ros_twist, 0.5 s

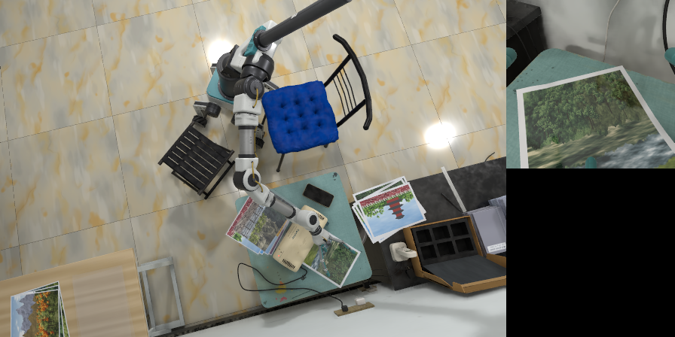R 845 -724 49, 73 -41 -54, -66 -63 -42, 175, tips 0 -96 200, 84 48 200, -82 48 200. Base. Camera 454 -798 1866, -9 19 -98, 93 36 -1

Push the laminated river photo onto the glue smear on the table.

twist: {linear: {x: 0.054, y: -0.011, z: -0.002}, angular: {x: 0.00, y: 0.00, z: 0.00}}
gripper: {position: 0.175}
thumb: {thumb_x: 0.000, thumb_y: 0.000, thumb_z: 0.000}
index: {index_x: 0.000, index_y: 0.000, index_z: 0.000}
middle: {middle_x: -0.003, middle_y: -0.001, middle_z: -0.003}
cmd_vel: {linear: {x: 0.000, y: 0.000}, angular: {z: 0.000}}
